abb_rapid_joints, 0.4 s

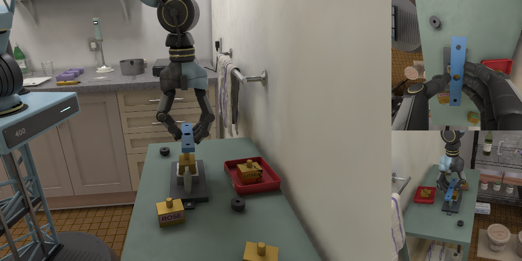R joints 8 24 7 112 -5 44 -12, 652 -28 131, 0 -2 -100, 97 25 0, 25, tips 0 -25 175, 30 23 178, 0 23 178, -30 23 178. Torso joints 478. Camera 819 -663 403, -21 90 -38, 98 20 -5
MoveAbsJ [7.6,23.7,6.6,112.2,-5.3,44.1,-12.5], vmax, fine, tool0;
g_MoveTo 24.5;
Set_thumb [0.0,-24.9,175.5];
Set_index [30.3,23.0,178.2];
Set_middle [0.0,23.0,177.9];
Set_ring [-30.3,22.7,178.2];
Set_torso [477.8];

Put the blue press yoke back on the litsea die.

MoveAbsJ [11.3,24.8,6.5,111.6,-3.9,43.6,-17.0], vmax, fine, tool0;
g_MoveTo 9.5;
Set_thumb [0.0,-6.8,168.5];
Set_index [30.3,12.0,175.0];
Set_middle [0.0,12.2,174.8];
Set_ring [-30.3,11.9,174.3];
